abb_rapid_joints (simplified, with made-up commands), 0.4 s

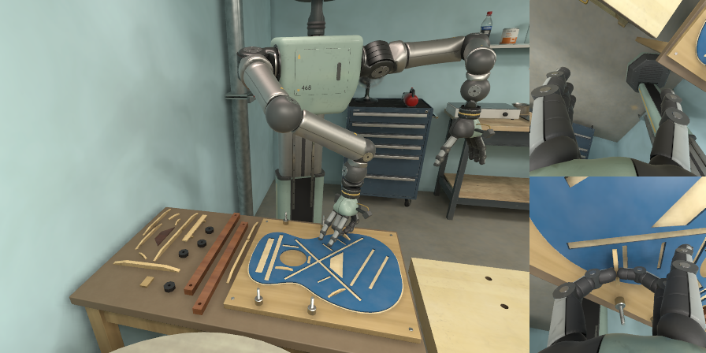R joints 75 -1 -117 91 -70 -19 -110, 386 15 43, 6 -11 -99, 40 -91 13, 0, tips 0 -11 129, 23 87 141, 0 7 131, -23 84 143. L joints 133 81 -137 127 -84 3 -137, 371 415 276, -1 1 -100, 0 -100 -1, 126, tips 0 76 145, 23 -74 147, 0 -74 147, -23 -74 147. Torso joints 930. Base. Camera 1226 -391 670, -90 15 -41, 17 98 -3
T_ROB_R: MoveAbsJ [74.7,-1.0,-117.0,90.7,-70.2,-18.6,-110.4], v10, fine, tool0;
T_ROB_R: g_MoveTo 0.2;
T_ROB_R: Set_thumb [0.0,-11.1,128.9];
T_ROB_R: Set_index [23.0,87.2,141.1];
T_ROB_R: Set_middle [0.0,6.7,130.6];
T_ROB_R: Set_ring [-23.0,83.5,142.6];
T_ROB_L: MoveAbsJ [133.3,80.7,-136.8,126.7,-83.6,2.7,-136.6], v10, fine, tool0;
T_ROB_L: g_MoveTo 126.1;
T_ROB_L: Set_thumb [0.0,75.7,144.9];
T_ROB_L: Set_index [23.0,-74.1,146.5];
T_ROB_L: Set_middle [0.0,-74.1,146.5];
T_ROB_L: Set_ring [-23.0,-74.1,146.5];
Set_torso [929.6];
Set_base [0.0,0.0,0.0];

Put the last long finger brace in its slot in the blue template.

T_ROB_R: MoveAbsJ [74.7,-0.6,-117.1,91.0,-70.1,-18.8,-110.4], v10, fine, tool0;
T_ROB_R: g_MoveTo 0.4;
T_ROB_R: Set_thumb [0.0,-8.9,127.3];
T_ROB_R: Set_index [23.0,92.2,137.2];
T_ROB_R: Set_middle [0.0,2.6,127.3];
T_ROB_R: Set_ring [-23.0,83.2,142.8];
Set_base [0.1,0.1,0.0];
